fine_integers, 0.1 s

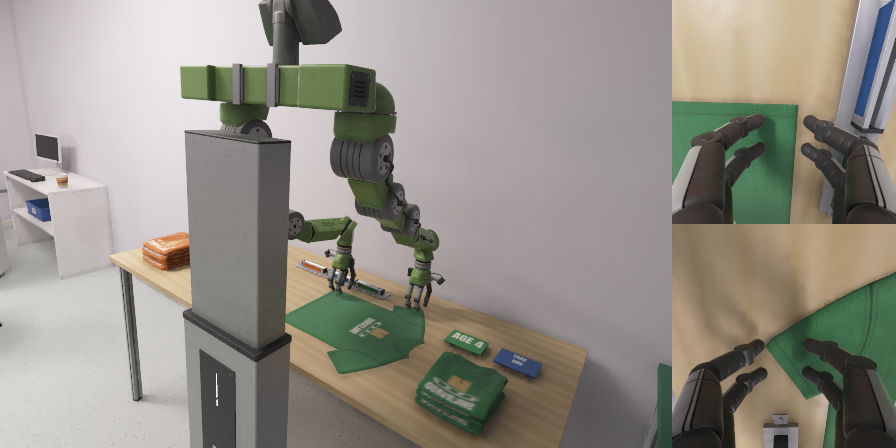R 620 -146 28, -1 0 -100, -100 0 1, 42, tips 19 -29 146, 18 29 146, -18 29 147, -18 -28 146. L 534 149 28, 0 0 -100, 100 0 0, 42, tips 19 29 146, 18 -29 146, -18 -29 146, -18 29 147. Base. Camera -673 -700 733, 77 57 -29, 61 -79 6
61978,-14585,2752,22181,-22168,-23,4160,1850,-2876,14640,1842,2885,14634,-1842,2895,14663,-1842,-2831,14622,53405,14922,2814,-22218,-22196,-1,4179,1867,2884,14633,1842,-2895,14641,-1842,-2904,14634,-1842,2879,14691,0,0,0

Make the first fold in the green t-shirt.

62017,-14571,1867,22208,-22186,17,4163,1851,-2855,14657,1842,2850,14648,-1842,2840,14635,-1842,-2856,14628,53422,14943,1958,-22231,-22207,-30,4183,1867,2888,14646,1842,-2942,14651,-1842,-2844,14645,-1842,2863,14630,11,0,0
